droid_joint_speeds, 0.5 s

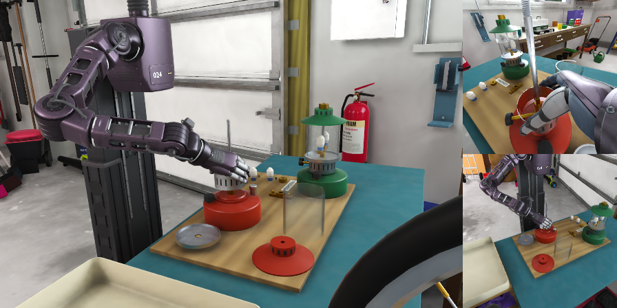R joints 17 58 -39 103 95 -35 8, 431 -154 969, -19 66 -73, 96 27 0, 81, tips 13 -8 104, 18 85 106, 3 85 106, -11 83 102, -23 88 85. Torso joints 803. Base. Camera 866 -955 1281, -45 85 -28, 89 46 -4

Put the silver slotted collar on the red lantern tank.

[0.00, -0.02, 0.00, -0.03, 0.01, 0.00, -0.03, 0.19, 0.000, 0.000, 0.000, 0.000, 0.000, 0.000, 0.000, 0.000, 0.000, 0.000, 0.003, -0.001, 0.000, 0.000, 0.000, 0.000, 0.000, 0.000, 0.000]
